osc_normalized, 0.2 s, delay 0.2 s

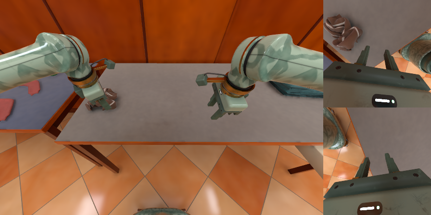R 469 -187 924, 21 1 -98, 98 0 21, 45. L 520 225 913, 21 0 -98, -82 -54 -17, 42. Base. Head 0 48. Camera 215 0 1219, 67 0 -74, 0 -100 0

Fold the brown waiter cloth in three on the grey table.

[0.000, 0.000, 0.000, 0.000, 0.000, 0.000, 0.19, 0.082, 0.114, -0.013, -0.051, 0.010, 0.236, 0.23, 0.000, 0.000, 0.000, 0.000, 0.000]
